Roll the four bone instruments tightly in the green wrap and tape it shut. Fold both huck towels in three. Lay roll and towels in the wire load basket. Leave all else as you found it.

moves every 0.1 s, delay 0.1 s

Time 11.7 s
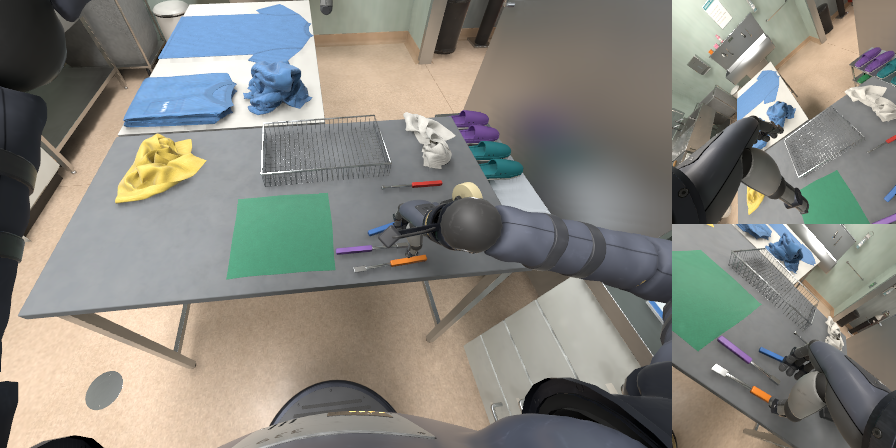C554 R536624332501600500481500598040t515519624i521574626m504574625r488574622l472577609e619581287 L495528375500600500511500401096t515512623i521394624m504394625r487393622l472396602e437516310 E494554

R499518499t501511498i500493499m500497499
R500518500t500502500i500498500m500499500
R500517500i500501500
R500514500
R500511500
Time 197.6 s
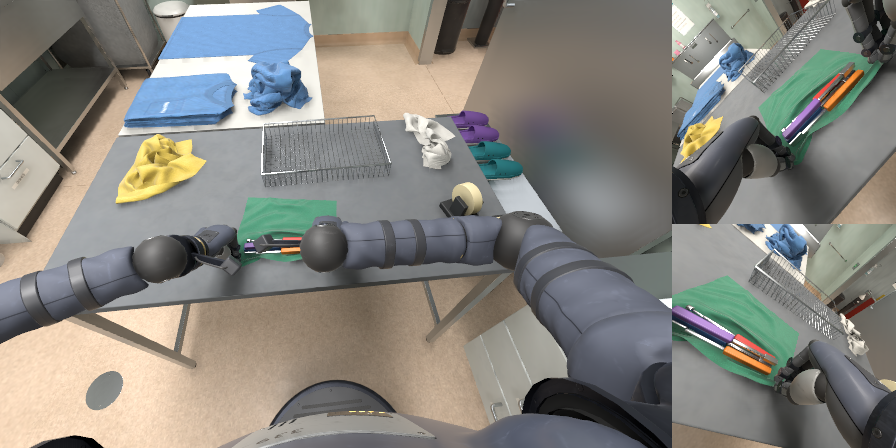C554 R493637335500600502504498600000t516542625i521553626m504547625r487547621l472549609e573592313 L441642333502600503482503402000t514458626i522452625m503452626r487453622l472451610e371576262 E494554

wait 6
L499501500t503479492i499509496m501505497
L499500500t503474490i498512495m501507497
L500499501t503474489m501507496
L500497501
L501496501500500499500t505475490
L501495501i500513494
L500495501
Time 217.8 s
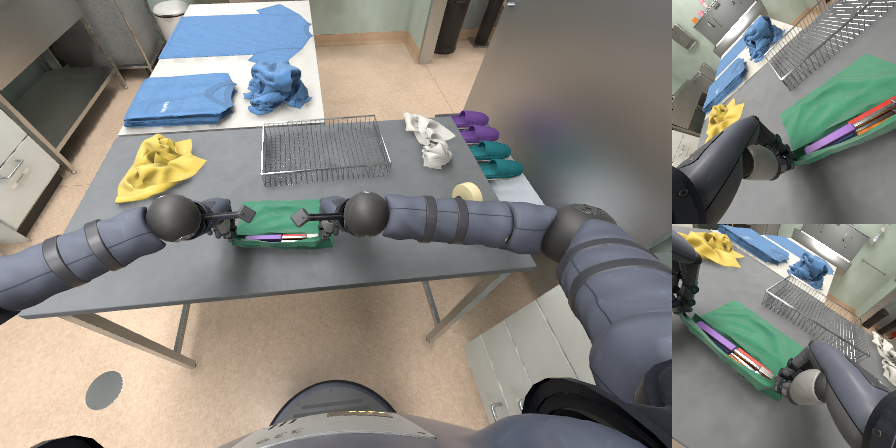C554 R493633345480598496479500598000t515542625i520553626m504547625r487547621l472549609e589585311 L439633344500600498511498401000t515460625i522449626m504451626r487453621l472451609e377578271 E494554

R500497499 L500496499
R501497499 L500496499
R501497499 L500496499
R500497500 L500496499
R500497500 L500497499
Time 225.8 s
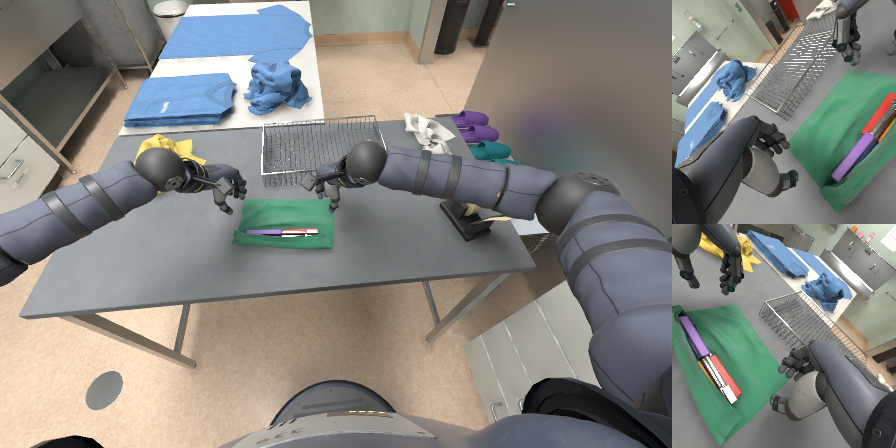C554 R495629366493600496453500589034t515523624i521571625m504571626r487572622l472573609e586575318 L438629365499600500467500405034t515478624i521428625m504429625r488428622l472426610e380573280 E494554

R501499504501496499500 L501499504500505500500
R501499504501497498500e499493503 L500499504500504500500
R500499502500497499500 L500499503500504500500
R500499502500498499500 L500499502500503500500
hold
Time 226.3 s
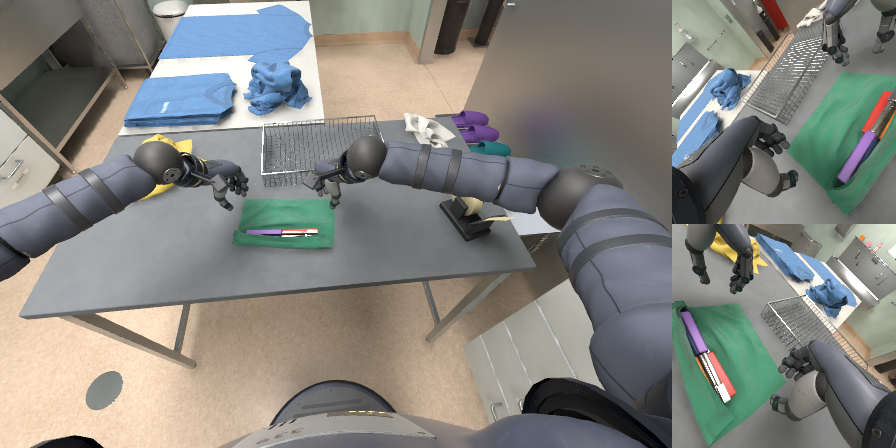C554 R495628368495600497448500586034t515523624i521571625m504571626r487572622l472573609e585573319 L439628367499600500460499408034t515478624i521428625m504429625r488428622l472426610e381572281 E494554

R500500500 L500500500
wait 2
R499501501500499500500 L500501501500502500500
R499502502500497500500 L501502501500503500500
R499502502501496500500 L502502502500504500500
R498502503501496500500 L502503503501505500500
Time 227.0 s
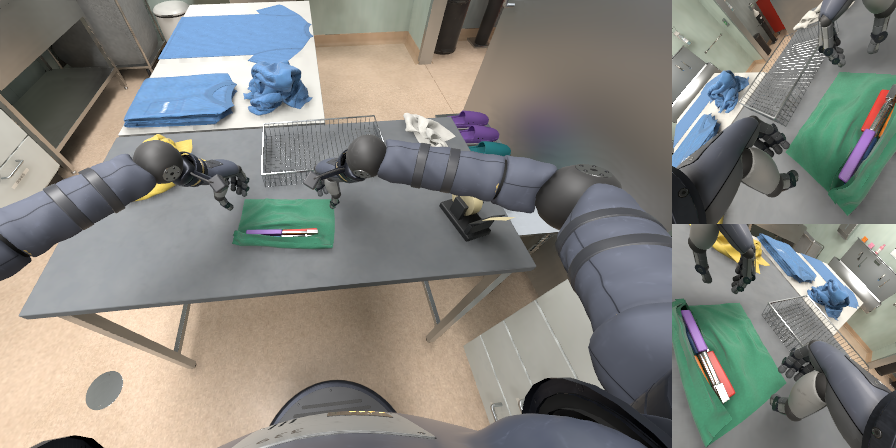C554 R495629368496600497446500584034t515523624i521571625m504571626r487572622l472573609e585573319 L439629367500600500457500410034t515478624i521428625m504429625r488428622l472426610e381572282 E494554

R498504503501496499500 L502503503501506499500
R497504503501496499500 L503504503500506499500
R497503503501495500500 L502504503500506500500
R498503503501495500500 L503503503500506500500
R498504504501495500500 L502503503500505500500
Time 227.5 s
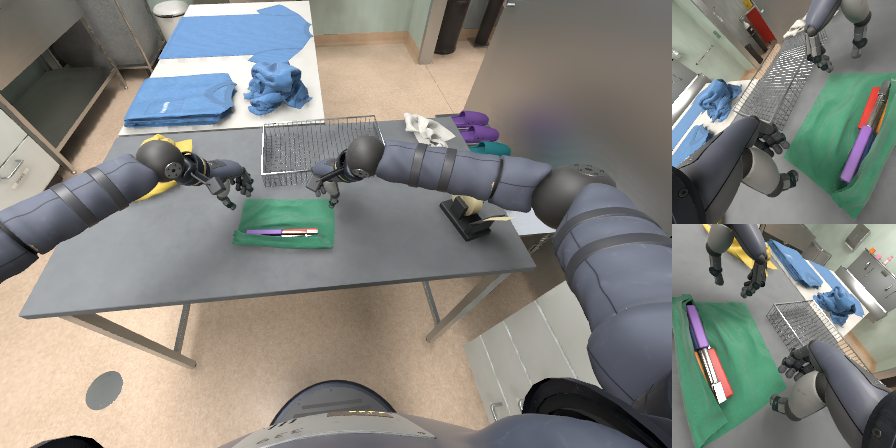C554 R494631370497600499439499579034t515523624i521571625m504571626r487572622l472573609e584573319 L440631369500600500447500415034t515478624i521428625m504429625r488428622l472426610e383573283 E494554

R498504503501495500500 L503503504501506500500
R498504503501496499500 L502504503501506500500
R498504503501496499500 L502504503500506500500
R498503503501495499500 L502503503500506500500
R498504503501495500500 L503503503500506499500
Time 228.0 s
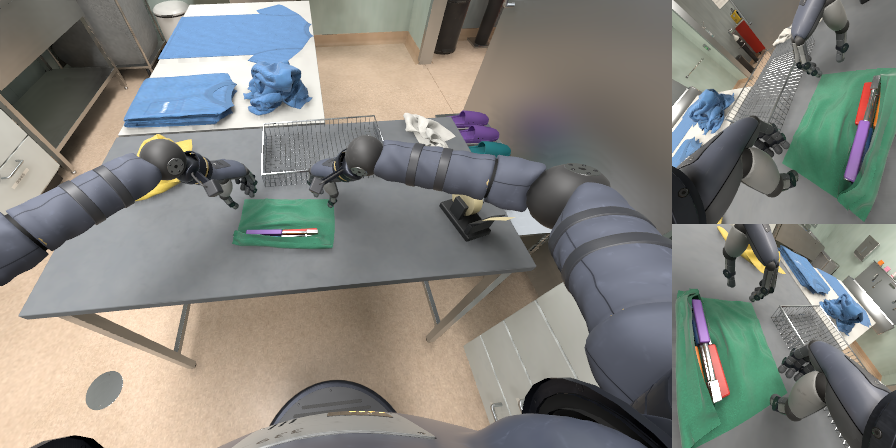C554 R492633372498600500433499574034t515523624i521571625m504571626r487572622l472573609e582573320 L441633371500600501438501421034t515478624i521428625m504429625r488428622l472426610e385574285 E494554

R497505503501496500500 L502504503500505499500
R498506502500496500500 L502505503500505500500
R498508501 L502507502500504500500
R500511501 L501510501500503500500
R500511500 L501512501
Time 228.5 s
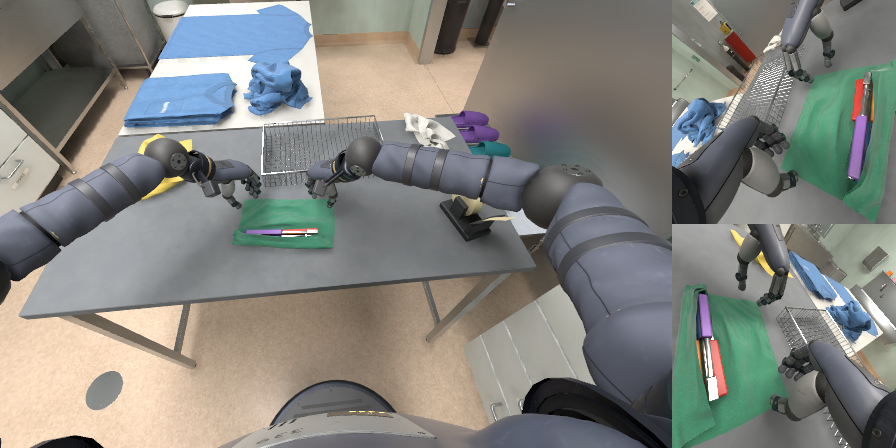C554 R491637373498600500428499569034t515523624i521571625m504571626r487572622l472573609e580575320 L442636372501600501431501427034t515478624i521428625m504429625r488428622l472426610e387576287 E494554

R500510500 L501512501
R500509500 L501510500
R500506500 L500507499e500500500
R499503499 L500504500
hold
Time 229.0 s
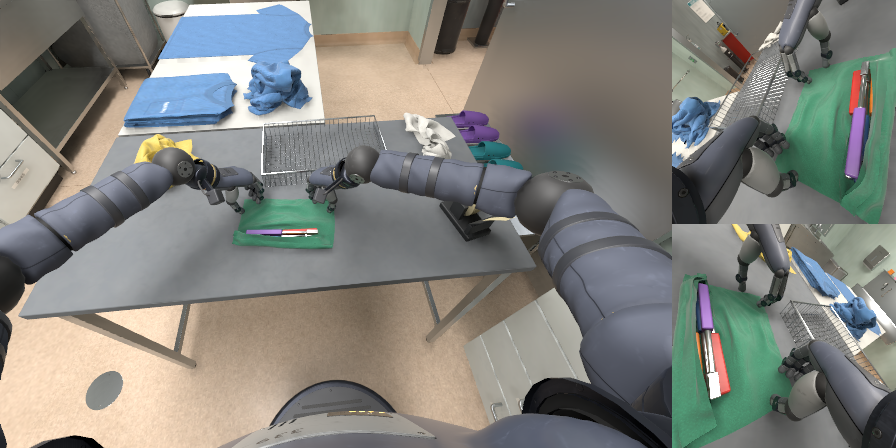C554 R491641373498600501428498569034t515523624i521571625m504571626r487572622l472573609e579577319 L443641372501600501431501428034t515478624i521428625m504429625r488428622l472426610e388578287 E494554

R500500500
hold
L500500499
R500501500 L500501499
R500502500 L500502500
R500502499 L500502500
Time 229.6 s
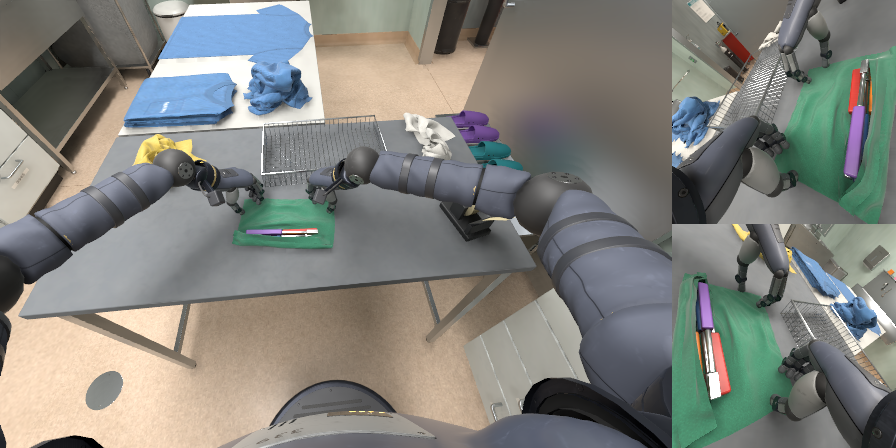C554 R491642373498600501428498569034t515523624i521571625m504571626r487572622l472573609e579577319 L443642372501600501431501428034t515478624i521428625m504429625r488428622l472426610e388578287 E494554

R500502499 L500502500
R500502500 L500502500
R500502500 L500503500
R500502500 L500504500
R500503500
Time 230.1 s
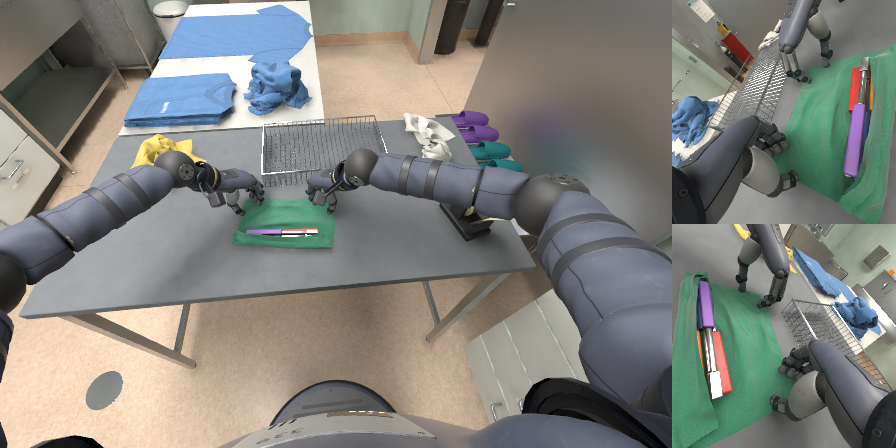C554 R491643374498600501428498569034t515523624i521571625m504571626r487572622l472573609e579578320 L443643373501600501431501428034t515478624i521428625m504429625r488428622l472426610e389579288 E494554

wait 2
Rt501505500i500495500m500494500r500494500l500495500 Lt500495500i500504500m500505500r500505500l500504500
R499504500 L501503500
Ri500495500m500494500r500494500l500495500 L502504500m500505500r500505500l500504499
R498504500t500504500i500494500m500494500r500494499l501494500 L503504500t500496500i500504500m500505500r500505500l500506499
Rt500504500i500495500m500494500r500494500l501494500 Lt500496500m500505500r500505500
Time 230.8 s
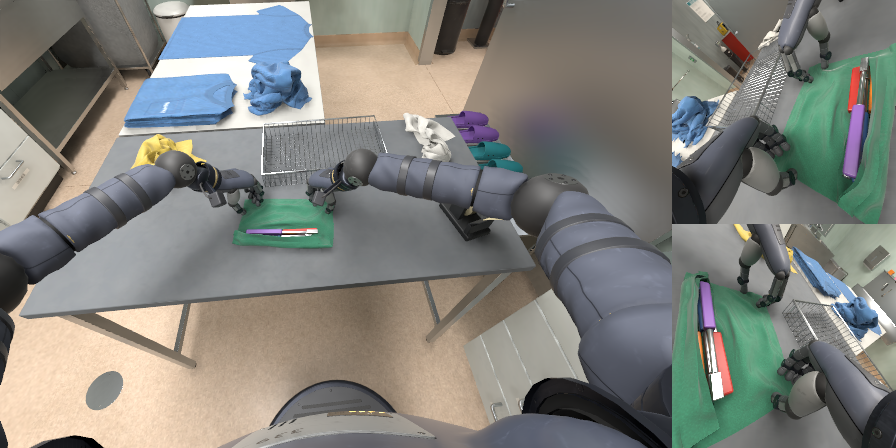C554 R490643374498600501428498569024t515526624i521566626m504565626r487566622l472568609e578578320 L443643373501600501431501428027t514475624i521432625m504434625r488433622l472431609e389579288 E494554

R499505500i500494500m500494500r500494500l500494500 L502503500t501496500i500504500m500505500r500505500l500505500
R499505501t501504500i500494500m500494500r500495500l500494500 L503504500t501495500i500504500m500505500r500505500l500504500
R498505500t501504500i500494500m500495500r500494500l500494500 L503504500t501495500i500504500m500505500r500505500l500504500
Rt501504500i500494500m500495500r500494500l500494500 L502504500t501495500i500504500m500505500r500505500l500505500
R499506500t501504500i500494500m500495500r500494500l500494500 L502504500t501495500i500504500m500505500r500505500l501504500
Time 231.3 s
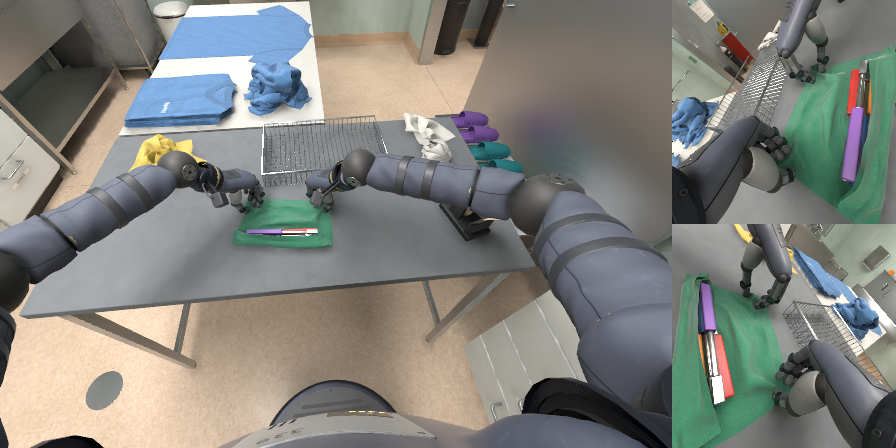C554 R489643373498600501428498569012t514530624i521558626m504557625r487558622l472559610e577578320 L444643373501600501431501428016t514470624i521438625m504441626r488440622l472438609e389579288 E494554

R499506500t501504501i500494500m500495500r501494500l500494500 L502504500t501495500i500504500m500506500r500505500l501504500
R499506500500500499500t501505500i500494499m500495500r501494500l500494500 L503505500t501495500i500504500m500506500r500505500l500504500
R499506500t501506500i500494499m500495500r500495500 Lt501495500i500504500m500506500r500505500l500504500
R498506501t501507500m500496500 L502505500t501494500i500504500m500506500r500505500l500504500
R498505501t501506500 L502505500t501494500i500505500r500505500l500504500
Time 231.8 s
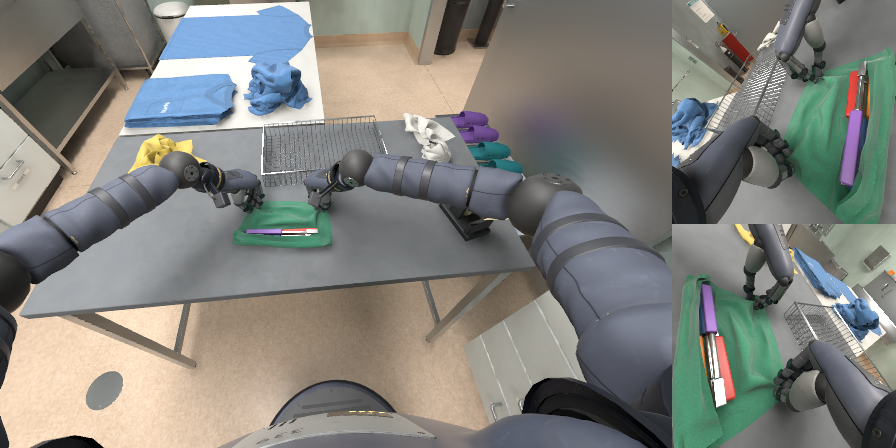C554 R489643373499600501428499569000t514536625i521549625m504548626r487548622l472550610e576578321 L445643373501600501431501428002t514464625i521444625m504451626r488449622l472445609e389579289 E494554

Rt501505499i500498499m500498499 Lt501494500i500505500l500504500
Rt502510497i499496498m500497498 Lt501492499i500505499l500504500
Rt503514495i499494498m501496498 L500505500t501492499i500505499
Lt502492498i500502500m500502499
L500504501t502488496i500504499m500504498
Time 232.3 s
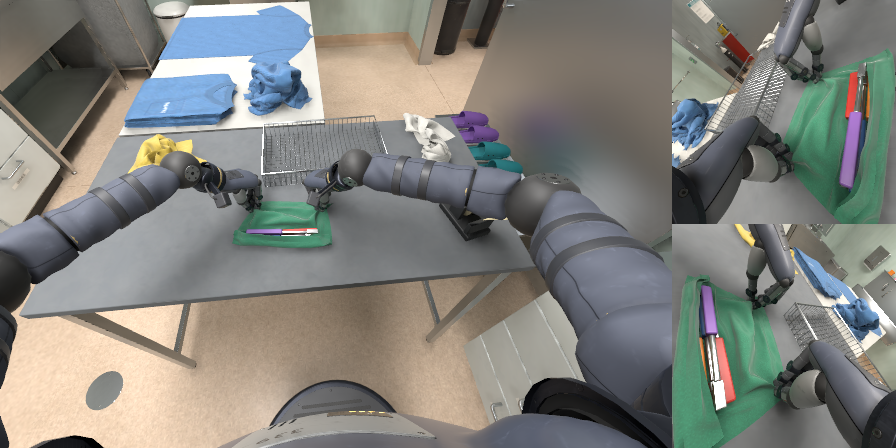C554 R488642373499600501428499569000t513537625i521547624m504547625r487547622l472550610e576578321 L445642373501600501431502428000t514462626i521449626m504452627r488453622l472450609e389579289 E494554

Lt502484494i499506497m501505497
Lt502485495
L500504500
hold
hold
hold
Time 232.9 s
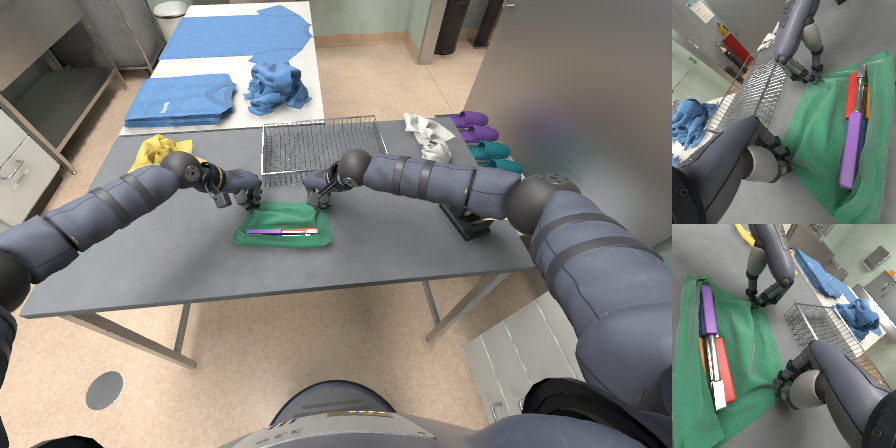C554 R488642373499600501428499569000t514537625i521547625m504547626r487547622l472550610e576578320 L446642372501600501431502428000t514462625i521450625m504452626r488453622l472451609e389579288 E494554

R501501499502500500500t503519493i499491496m500495497 L500501499502500500500t503479493i499508497m500506497
R501498497505500501500t504523491i498489495m500494496 L500497497505500501500t503475490i499510495m500507496
R500492495507500501500 L500492495507500501500
R500486493509500501500m501494497 L501486493509500501500t504475490
R500485492510500501500 L501485491509500501500
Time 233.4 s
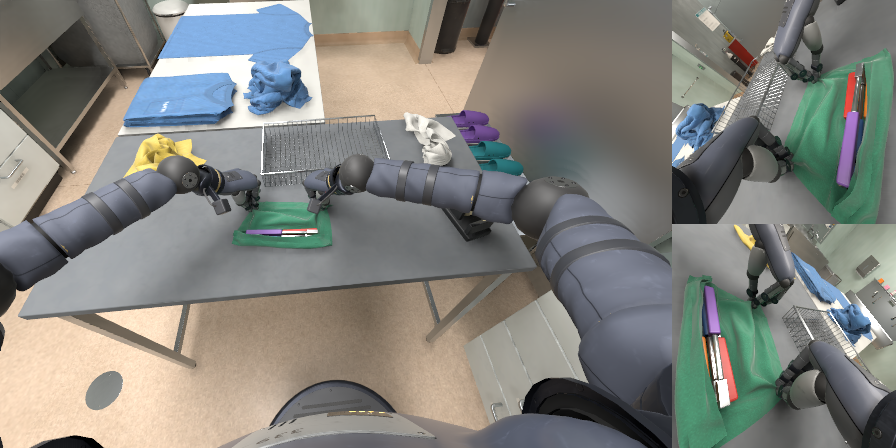C554 R488639371498599511428491569000t511539624i517548625m504547625r487547622l472550610e580579318 L446639370499599511431507428000t513462625i520451625m503452626r488453622l472451609e385578284 E494554

R501487492510500501500 L501486491509500500500
R501489491509500501500 L501488490509500500500
R501490489509500501500 L501490488510500501500
R501491487509500501500 L501490487510500501500
R501491486509500501500 L501491486509500501500
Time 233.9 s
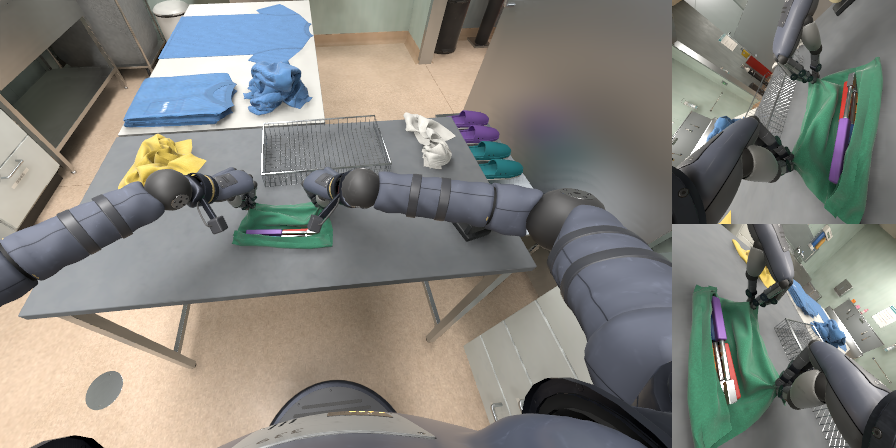C554 R489633366496596528428478566000t511539624i517548625m504547626r487547622l472550610e585582314 L446632365498596529430519431000t513462625i520451625m503453626r488453622l472451609e379578275 E494554

R501492487510500501500 L501492486509500501500
R501494487510500501500 L502493485509500501500
R501496486509500501500 L501494485510500501500
R501496486509500501500 L501496485509500501500
R501497487509500501500e505508492 L501498486508500501500
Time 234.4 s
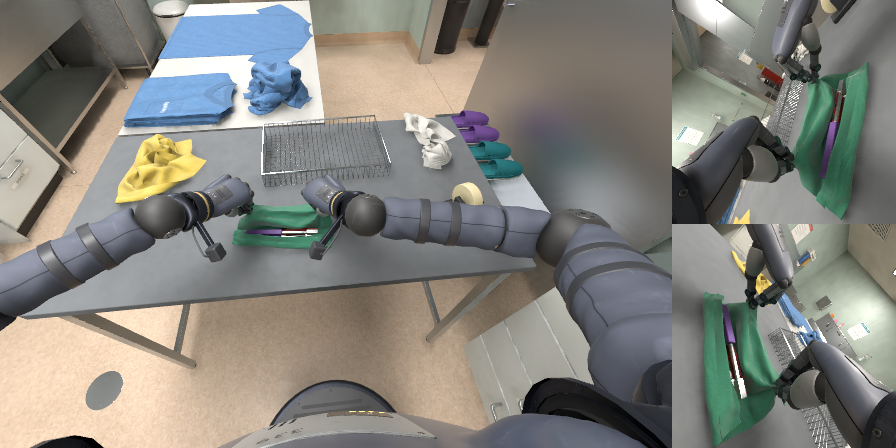C554 R489629360494589545429465561000t511539624i517548625m504547626r487547622l472550610e589588309 L447628358496589545430530435000t513462625i520451625m503453626r488453622l472451609e375582265 E494554

R501498488508500501500 L501498488508500501500
R500499491506500501500 L501498490506500500500
R500500493504500500500t506522492 L501499493504500500500
R501500497502500500500 L500499497
R501500499 L500500499501500500500
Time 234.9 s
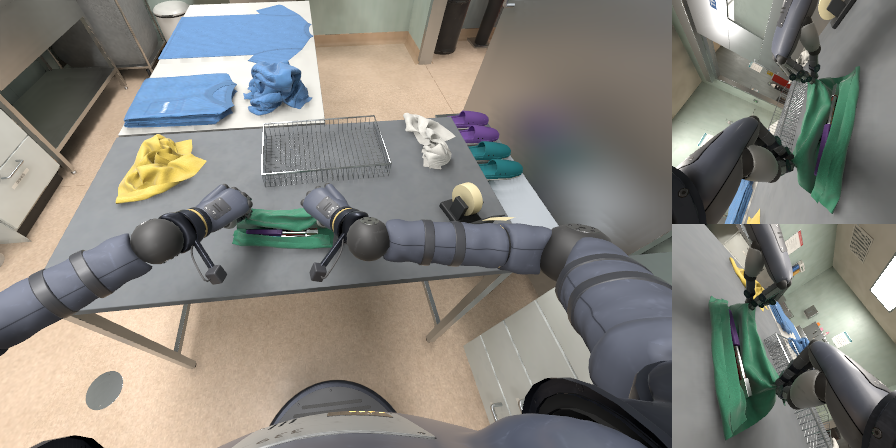C554 R490629356493584553429458557000t511539624i517548625m504547626r487547622l472550610e591592307 L447628354495585553430535438000t513462625i520451625m503453626r488453622l472451609e374585259 E494554

hold
hold
hold
R500499497501500500500 L500499497501500501500
R501498494502500500500 L501498494502500501500
R501497490503500500500 L501498491503500500500
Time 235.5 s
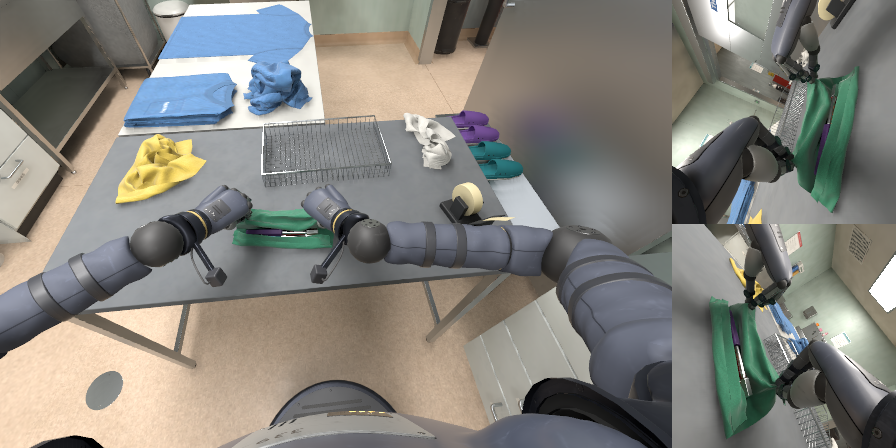C554 R490628354493583555429457556000t511539624i517548625m504547626r487547622l472550610e591592306 L447627352495583555430536439000t513462625i520451625m503453626r488453622l472451609e374585257 E494554

R502496488504500500500 L500498489504500500500
R502497487505500500500 L500498488505500501500
R501498487505501500500 L501500488505501501500
R501501487504501500500 L501501489504500500500
R501503488504500500500 L501503489504500500500
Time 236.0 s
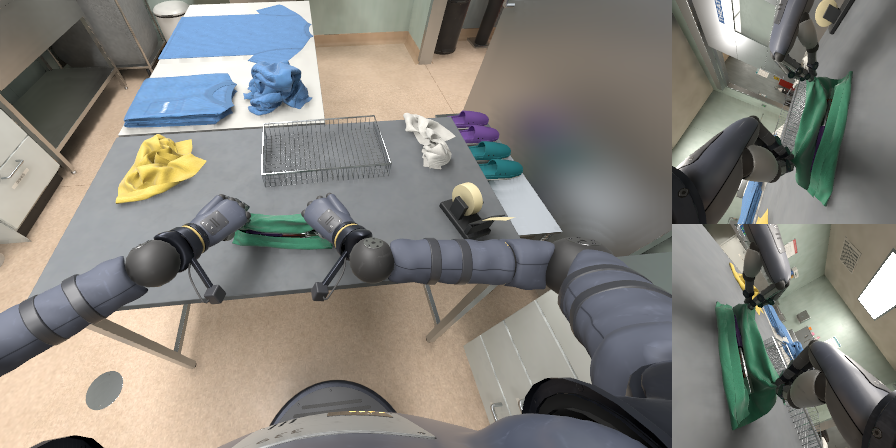C554 R490627349493579561430453553000t511539624i517548625m504547626r487547622l472550610e592595303 L447626347495579561429540442000t513462625i520451625m503453626r488453622l472451609e374587252 E494554

R501505488505500501500e502506494 L501505488504500501500
R501505488505500501500e502506494 L500506488505500501500
R501505489504500500500 L500505489505500500500
R501505490503500500500 L500505490504500500500e501504488
R500504492502500500500 L501505492e501503492
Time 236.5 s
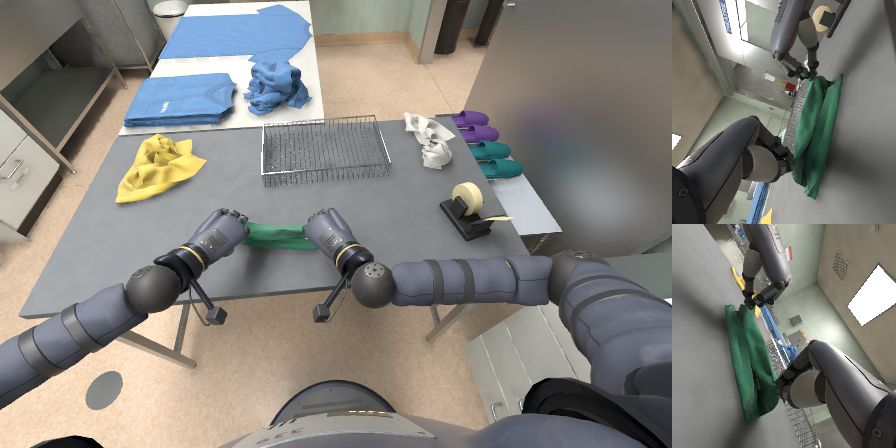C554 R491629342493574567430448549000t511539624i517548625m504547626r487547622l472550610e593599299 L448629341494573568429544446000t513462625i520451625m503453626r488453622l472451609e374591242 E494554

R500504494502500500500 L501504495501500501500
hold
L500500499501500500500
hold
hold
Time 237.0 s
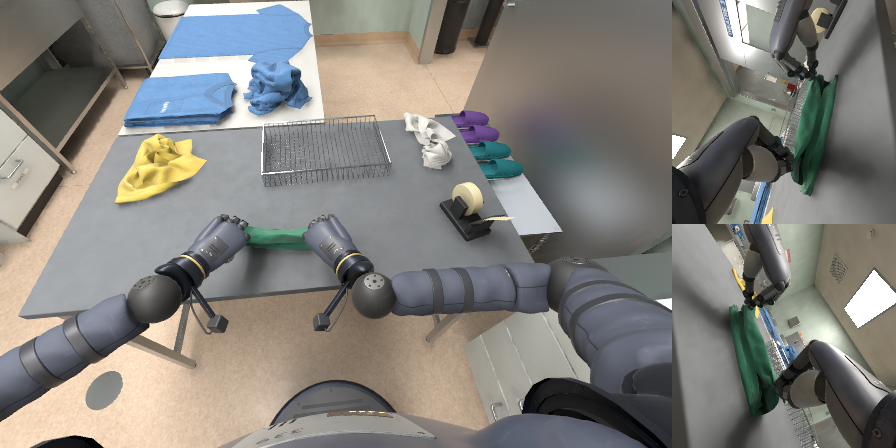C554 R491630341493572569430447548000t511539624i517548625m504548626r487547622l472550610e593600297 L448630340494572569429545446000t513462625i520451625m503453626r488453622l472451609e375593240 E494554

L500500500
hold
R501501498501500500500 L500501498
R501503496 L500503496502500500500
R501505493502500501500 L500504494503500500500
R501505492504500501500 L500506493503500500500
R502506493504500500500 L500506493504500501500
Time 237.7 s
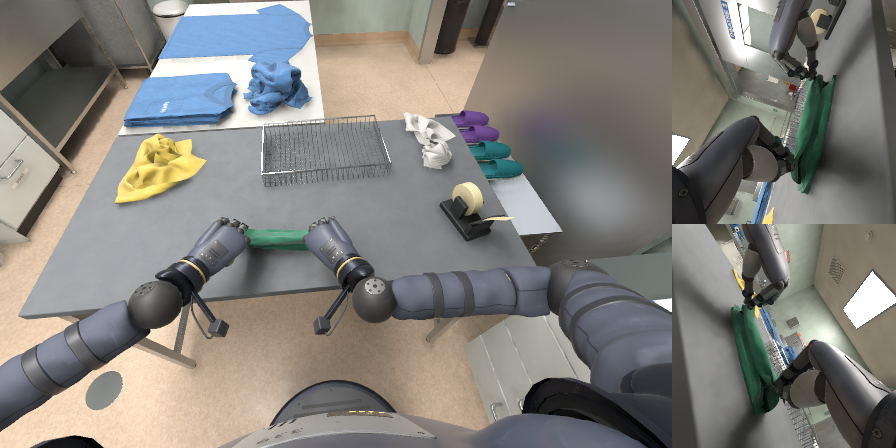C554 R491631339492571570431445547000t511539624i517548625m504548626r487547622l472550610e593602295 L448631338494570571429547448000t513462625i520451625m503453626r488453622l472451609e376595236 E494554

R502507493503500500500 L500507493504500501500
R502508494503500500500 L500508494503500500500
R502508494504500500500 L500508494503500500500
R501507495 L500508495503500500500
R501507495503500501500 L500508496503500501500
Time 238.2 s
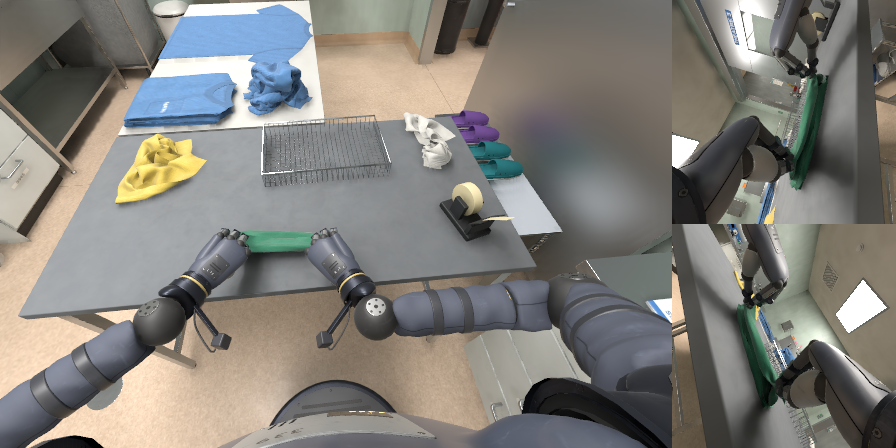C554 R492635336492566575431442543000t511539624i517548625m504548626r487547622l472550610e594605291 L448635335493565575428549451000t513462625i520451625m503453626r488453622l472451609e381601227 E494554

R501506496 L500506497
R501504497501500500500 L500504497501500500500
R500502499 L500502499
hold
hold
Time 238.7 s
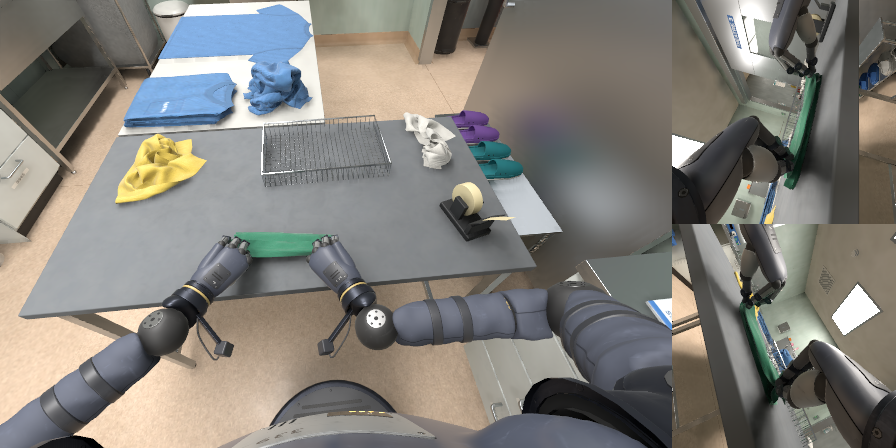C554 R492637334492564577431441542000t511540624i517548625m504548626r487547622l472550610e594606290 L448637334493563577428550452000t513462625i520451625m503453626r488453622l472451609e384603224 E494554

hold
R500500500501500500500 L500501500501500500500
R500502499502500500500 L500502500502500500500
R501505499503500500500 L500503500504500500500
R501506500505500501500 L500505500505500501500
R501506500505500501500 L500506501505500501500
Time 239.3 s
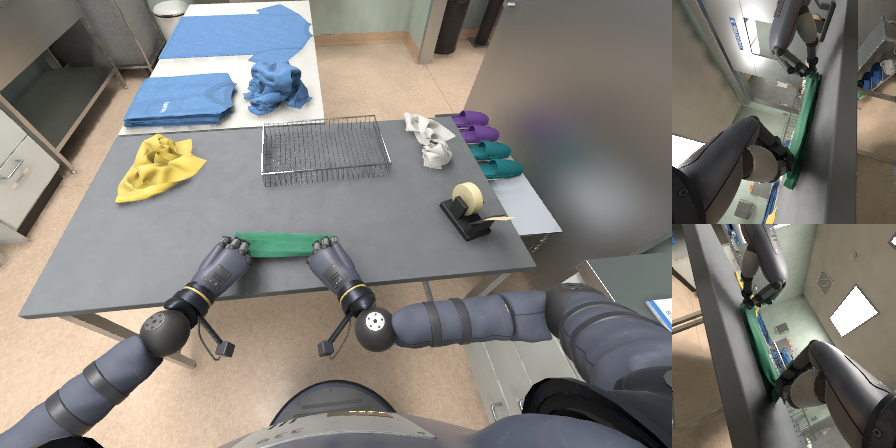C554 R493638334492561579431439540000t511540624i517548625m504548626r487547622l472550610e594607289 L448638334493560580428552454000t513462625i520451625m503453626r488453622l472451609e389608220 E494554

R500505500505500501500 L500506502505500500500
R500505501505500500500 L499506502505500500500
R500504503505500500500 L499504503504500501500
R500503503504500500500 L499503504504500501500
R500502503503500500500 L499503504503499501500
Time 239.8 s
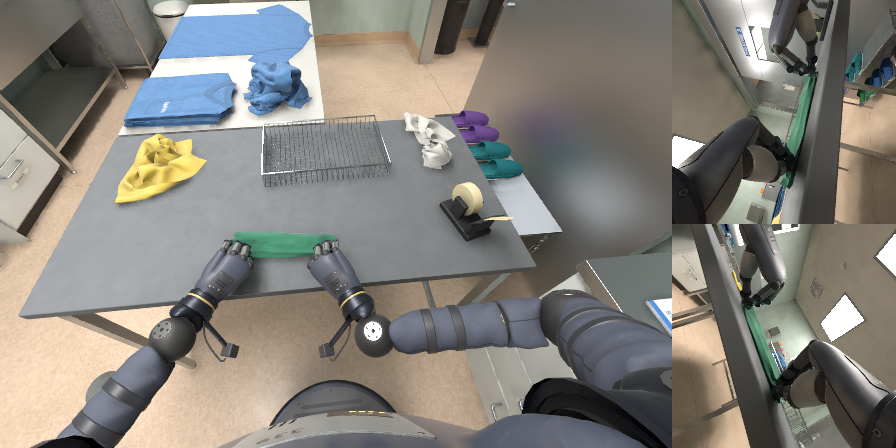C554 R493641335491553584432435534000t511540624i517548625m504548626r487547622l472550610e592609287 L447640335493553585427555459000t513462625i520451625m503453626r488453622l472451609e403616213 E494554

R500501502503500501500 L500502502502499500500
R500501501 L500500501502500500500
hold
hold
hold
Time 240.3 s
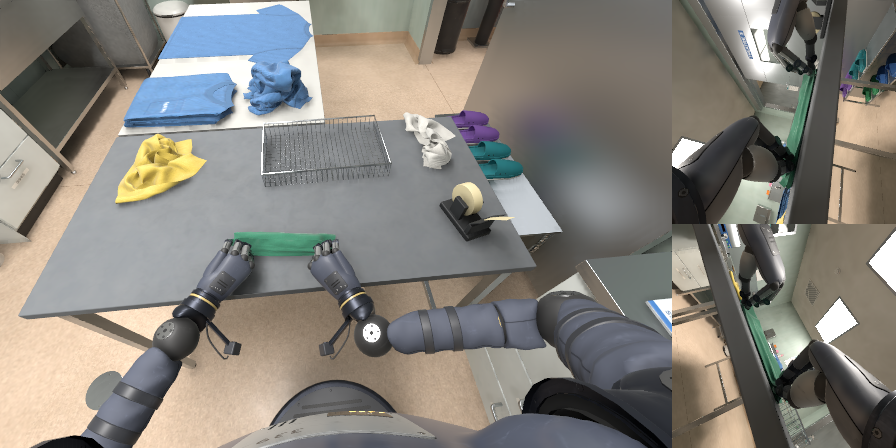C554 R493641336491550586432434532000t511540624i517548625m504548626r487547622l472550610e592609287 L447641336492550586427556461000t513462625i520451625m503453626r488453622l472451609e408618211 E494554

R500500501 L499500501
R500500503 L499500503
R500500505501500500500 L499500505
R500500506e499497505 L499500506501500500500
R501500506 L499501505
R501501506501500500500 L499501505
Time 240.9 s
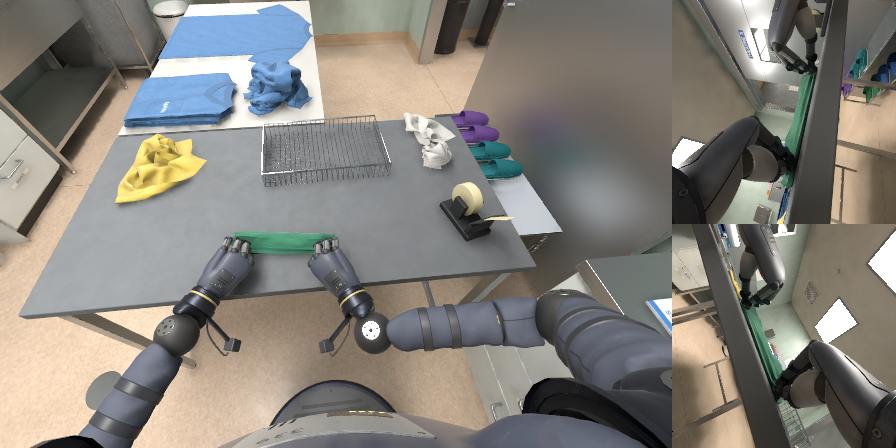C554 R493641338491550586432433531000t511540624i517548625m504548626r487547622l472550610e592608289 L447641338492549587427556461000t513462625i520451625m503453626r488453622l472451609e409619213 E494554

L499500504
L499500502
hold
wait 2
Rt506518493i502490496m500496497r500502500l500501500
R500499500t505507497i503499499m500504498r500508500l498507501
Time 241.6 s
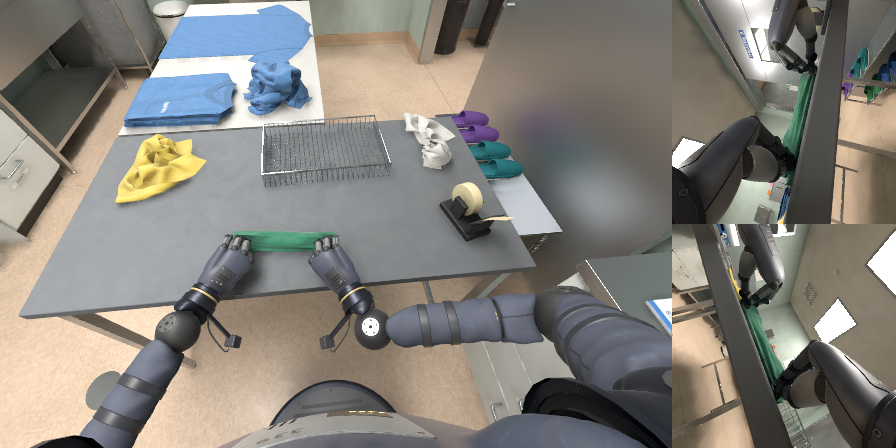C554 R493641339491549587432433530000t511540624i517548625m504548626r487547622l472550610e591608289 L446642340492549587427556461000t513461625i520451625m503453626r488453622l472451609e408619214 E494554

R500499500499500500500t504495500i503511501m500512500r500511500l500510500
R501498499t503490501i502513501m500511501l500514500
Rt503488501i501514500m500510500r500508500
R500499498499500500500t501493501i500507500r500506500l501506499
R500499498t500498500i500502500
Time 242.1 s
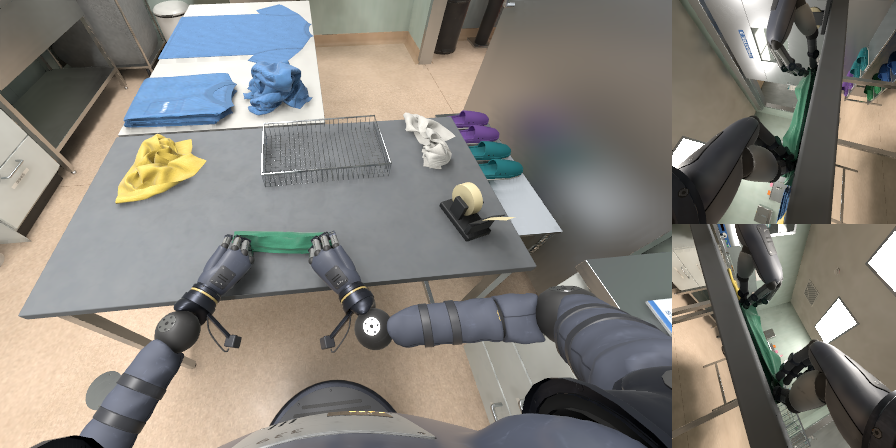C554 R493641339491550586432433531014t515532624i521562625m504560625r487560622l472564610e592608289 L446642340492549587427556461000t513461625i520451625m503453626r488453622l472451609e408619214 E494554

R500498499m500501500
R501498499499500499500
R501498499
R500499499499500500500
R500499499
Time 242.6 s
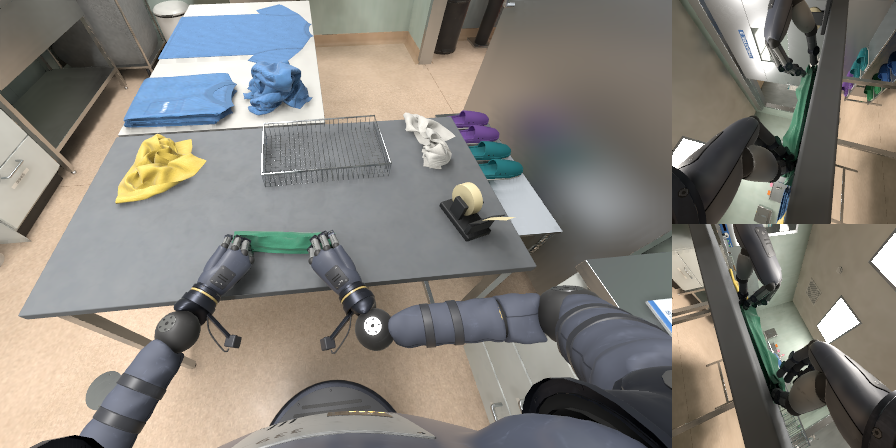C554 R493640338491551585432435532016t515531624i521563626m504562625r487563622l472565609e592608289 L446642340492549587427556461000t513461625i520451625m503453626r488453622l472451609e408619214 E494554

R500499499
hold
hold
R502495494496500500500t500493500i500507500m500507500r500507500l500507500
R503490489492500500500
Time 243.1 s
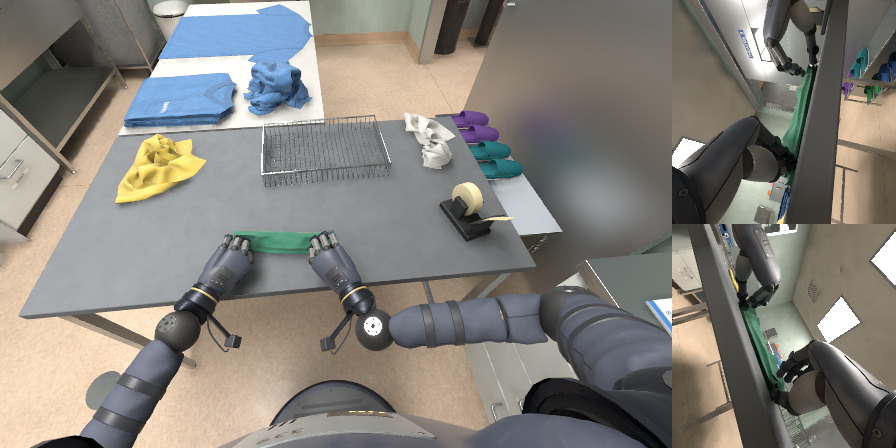C554 R493639337491554584432435534019t515530624i521564626m504563625r487564622l472566609e593607288 L446642340492549587427556461000t513461625i520451625m503453626r488453622l472451609e408619214 E494554

R503487489489503502500
R501486493487506504500
R499488496487507505500e495501503
R499488500488508507500e492502504
R499488502489510508500
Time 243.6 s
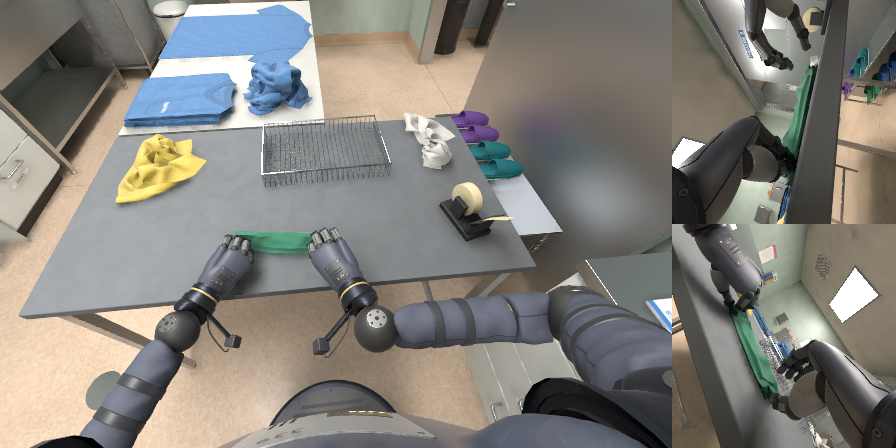C554 R494633333493571571441440554030t515524624i521570626m504569625r487570622l472572609e593607289 L446642340492549587427556461000t513461625i520451625m503453626r488453622l472451609e408619214 E494554

R499489501488510507500 Lt504475490
R499489501488509507500
R498490503489509507500
R497491506488509508500
R496493508488508508500
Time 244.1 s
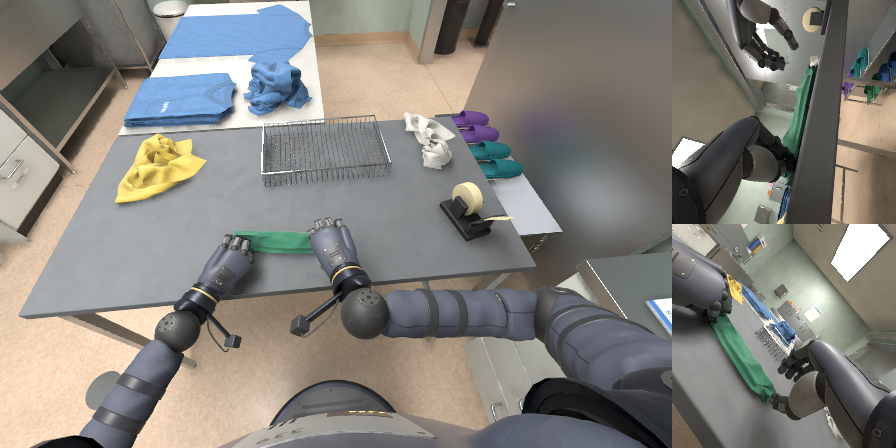C554 R493628334494584554461448576030t515524624i521570626m504569625r487570622l472572609e587610290 L446641340492549587427556461000t513461625i520451625m503453626r488453622l472451609e408619214 E494554

R496494510488508508500e489500507
R496495510488508508500
R496495510487507509500
R496495510488507508500
R496495509489507507500
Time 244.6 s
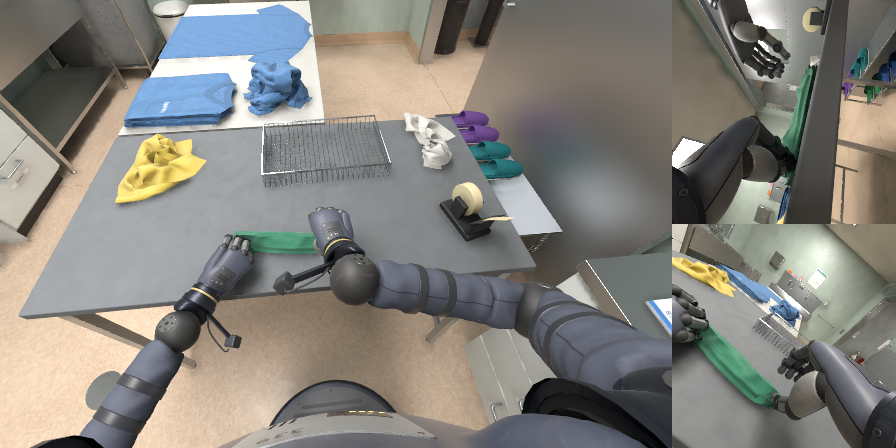C554 R491626339486593535480463591030t515524624i521570626m504569625r487570622l472572609e581611292 L446642340492549587427556461000t513461625i520451625m503453626r488453622l472451609e408619214 E494554

R496496508490507507500
R497497507492505505500
R499498505495503503500
R500499502497502502500
hold
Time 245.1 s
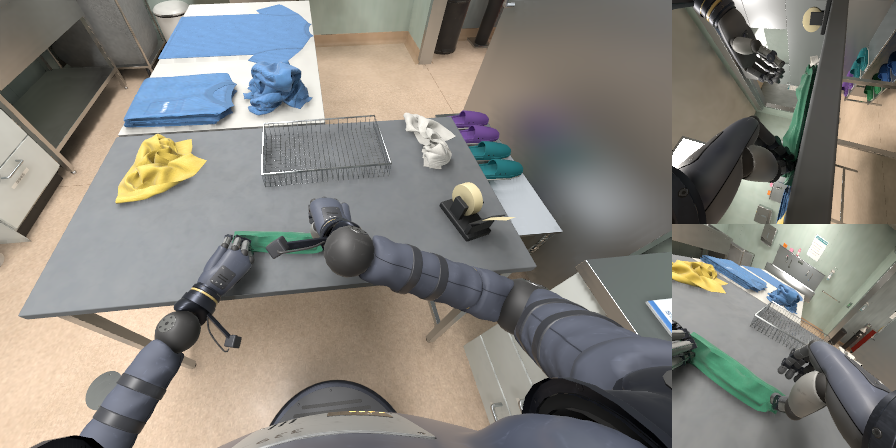C554 R489624341480595523490474596030t515524624i521570626m504569625r487570622l472572609e577612293 L446642340492549587427556461000t513461625i520451625m503453626r488453622l472451609e408619214 E494554

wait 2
Rt504502500i500504500m500501500
Rt528515497i501523500m500514504r500505501l500501500
Rt547535485i503546492m499542502r499519503l497510500
Rt547552469i505563475m500560493r497549495l492528494
Rt521560457i504548475m500566475r496560482l490538486
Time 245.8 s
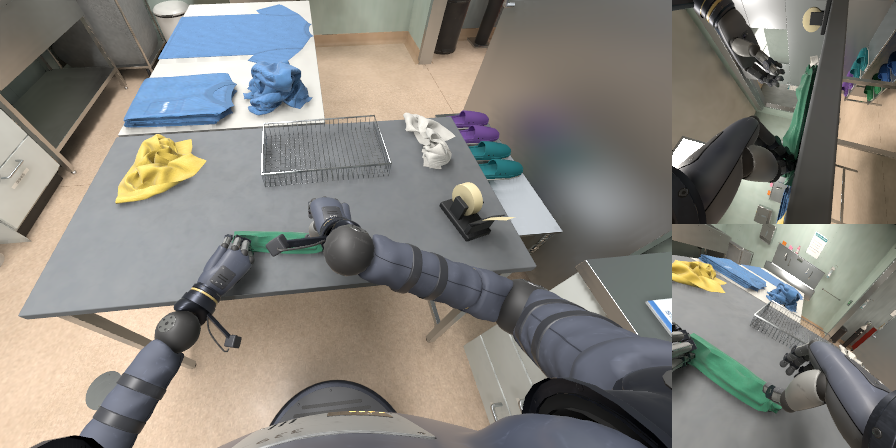C554 R489624341480595523490474596040t553545618i523603623m504597630r487582625l471578609e577612293 L446642340492549587427556461000t513461625i520451625m503453626r488453622l472451609e408619214 E494554

Rt496549461i502523484m501543476r497552474l492535482
Rt486529478i501508492l495524483
Rt491510493i499499501m500504496l498511490
Rt497494506i494479517m499478515r500494505l499502497
Rt495479513i490445528m499428518r502456521l502479513
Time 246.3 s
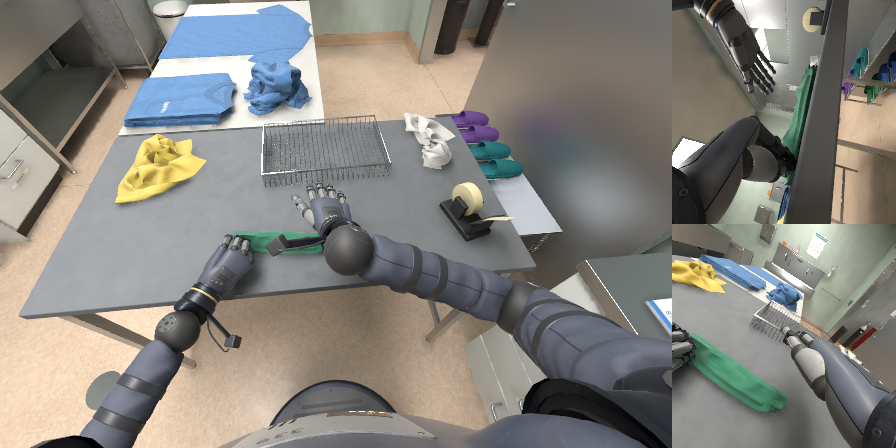C554 R489624341480595523490474596028t559602575i526639602m504651605r483643599l461621588e577612293 L446642340492549587427556461000t513461625i520451625m503453626r488453622l472451609e408619214 E494554

Rt485466512i493421521m501400485r505411504l510438511
Rt472457503i497431507m503420455r506411466l516423482
Rt470461494m502464453r505444450l513444459
Ri501484497l509478465
Rt490490496i500496499m500499492l503497485
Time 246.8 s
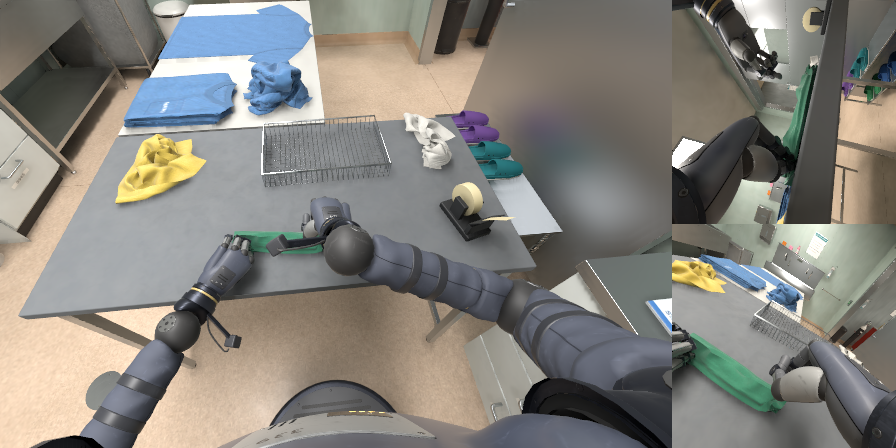C554 R489624341480595523490474596000t529552585i517552626m506544578r489541576l476539570e577612293 L446642340492549587427556461000t513461625i520451625m503453626r488453622l472451609e408619214 E494554

Rt496498497r500499494l501500494
R498500501500499499500t498498499i500498499m500500499r500500495 L500500500501500500500
R495500503499497498500 L500499500
R491500504497495497500t499499499
R488500506496494496500i500499500 L500498500
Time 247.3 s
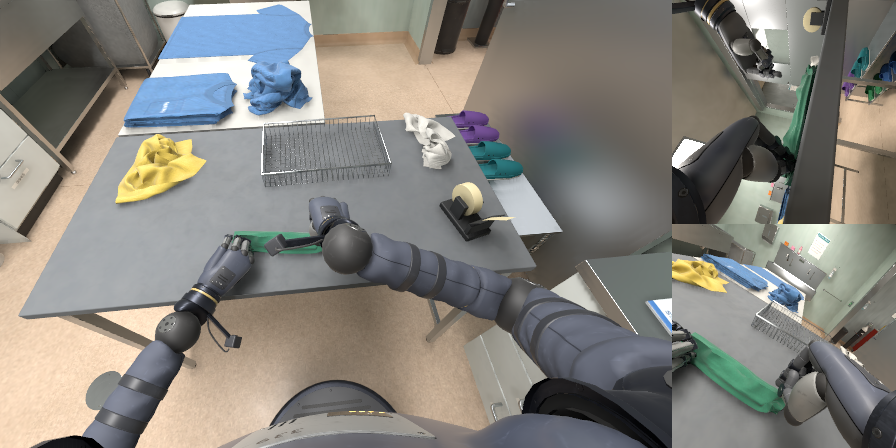C554 R488625342482596522487476596000t521544581i517548624m506544574r490540566l478539560e575611295 L446641340492548587427557462000t513461625i520451625m503453626r488453622l472451609e409620214 E494554

R487501507496493495500i500500501 L500498501
R486501507496493495500i500499500 L500498501501500500500
R486501507496493495500i500499500e488490515 L500498500
R486500506495493495500 L500498499
R487500506495493495500i500501500 L500498500501500500500
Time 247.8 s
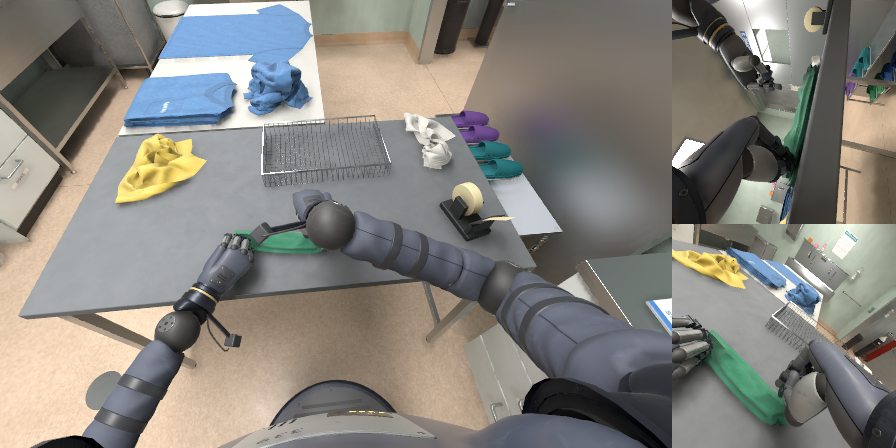C554 R481625345489599512473485595000t521544580i517547624m506544574r490540566l478539560e568606303 L446640340492548587427557462000t513461625i520451625m503453626r488453622l472451609e409620214 E494554

R486500507496493495500 L500498500
R486501507496493495500 L500498500
R486501506496492495500 L500498500
R485502507496493496500i500502501 L500498501501500500500
R483505508497495497500 L500498500
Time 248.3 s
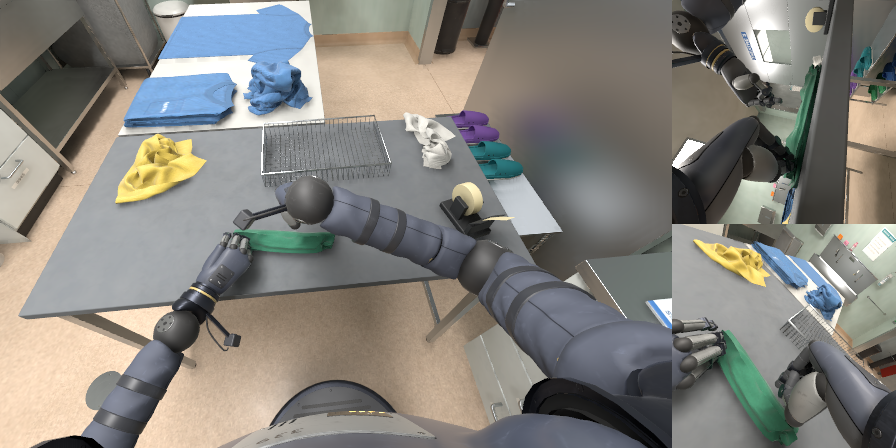C554 R473626348497600503459496591000t521544580i518546624m506544574r490540566l478539560e560602308 L446639340492547588427557463000t513461625i520451625m503453626r488453622l472451609e410620214 E494554

R480508508498497498500 L500498500
R478510508
R478511508 L500498500501500500500
R479511508 L500498500
R483509507 L500498500
